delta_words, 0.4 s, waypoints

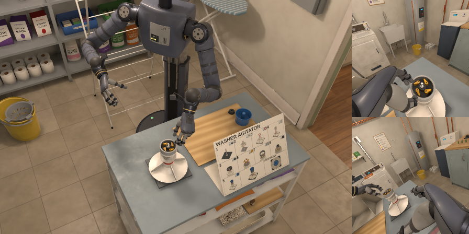R -266 1165 1233, 84 47 -27, -30 0 -95, 96, tips 15 -12 123, 21 106 124, 4 106 125, -13 107 122, -28 104 102. L 22 1226 999, -44 89 -8, -20 0 98, 36, tips 16 -28 123, 23 -78 126, 6 -79 124, -10 -41 62, -21 -40 56. Base. Camera 1455, 1 73 68, 100 -2 0

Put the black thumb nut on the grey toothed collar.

R right 0t500500500 L right 116 down 40 away 88 tipaway 5 ccw 26 tipright 8 open 11t498511501i501501499m500501501r500500504l500501503 B500500500
